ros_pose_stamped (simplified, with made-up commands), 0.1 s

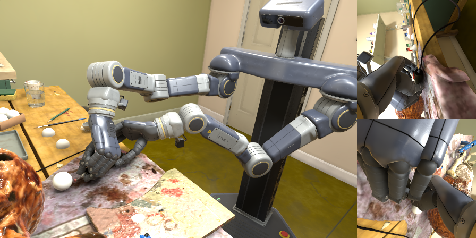R 727 -202 822, 57 -27 -78, -7 93 -37, 0, tips 15 36 125, 16 57 125, 6 43 74, -10 40 66, -21 39 59. L 640 -210 822, 85 -1 -52, -8 99 -15, 29, tips 14 -26 124, 21 -72 125, 4 -69 125, -12 -66 122, -28 -68 109. Camera 991 232 1175, -76 -53 -38, -60 79 10
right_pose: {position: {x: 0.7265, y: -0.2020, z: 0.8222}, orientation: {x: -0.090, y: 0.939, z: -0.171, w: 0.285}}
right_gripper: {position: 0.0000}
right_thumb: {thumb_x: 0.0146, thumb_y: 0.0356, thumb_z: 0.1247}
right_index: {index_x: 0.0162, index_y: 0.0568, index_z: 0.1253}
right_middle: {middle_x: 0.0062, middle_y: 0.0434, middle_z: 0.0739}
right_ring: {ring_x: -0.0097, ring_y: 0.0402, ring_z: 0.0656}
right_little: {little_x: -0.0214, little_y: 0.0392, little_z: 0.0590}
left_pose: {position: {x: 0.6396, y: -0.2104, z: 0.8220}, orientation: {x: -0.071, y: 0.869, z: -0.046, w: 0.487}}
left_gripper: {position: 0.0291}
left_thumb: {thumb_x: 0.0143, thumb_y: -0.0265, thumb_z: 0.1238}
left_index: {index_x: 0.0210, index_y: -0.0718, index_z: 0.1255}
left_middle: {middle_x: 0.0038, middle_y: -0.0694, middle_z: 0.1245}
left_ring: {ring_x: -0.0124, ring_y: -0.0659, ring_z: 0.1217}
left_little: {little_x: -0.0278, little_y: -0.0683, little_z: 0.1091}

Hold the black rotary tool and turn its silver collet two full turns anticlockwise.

right_pose: {position: {x: 0.7266, y: -0.2043, z: 0.8218}, orientation: {x: -0.062, y: 0.952, z: -0.068, w: 0.293}}
right_thumb: {thumb_x: 0.0155, thumb_y: 0.0439, thumb_z: 0.1226}
right_index: {index_x: 0.0168, index_y: 0.0544, index_z: 0.1241}
right_middle: {middle_x: 0.0062, middle_y: 0.0433, middle_z: 0.0714}
right_ring: {ring_x: -0.0097, ring_y: 0.0402, ring_z: 0.0632}
right_little: {little_x: -0.0213, little_y: 0.0392, little_z: 0.0565}
left_pose: {position: {x: 0.6395, y: -0.2106, z: 0.8155}, orientation: {x: -0.069, y: 0.872, z: -0.042, w: 0.482}}
left_gripper: {position: 0.0140}
left_thumb: {thumb_x: 0.0180, thumb_y: -0.0424, thumb_z: 0.1197}
left_index: {index_x: 0.0200, index_y: -0.0587, index_z: 0.1225}
left_middle: {middle_x: 0.0038, middle_y: -0.0663, middle_z: 0.1238}
left_ring: {ring_x: -0.0124, ring_y: -0.0666, ring_z: 0.1217}
left_little: {little_x: -0.0277, little_y: -0.0681, little_z: 0.1091}
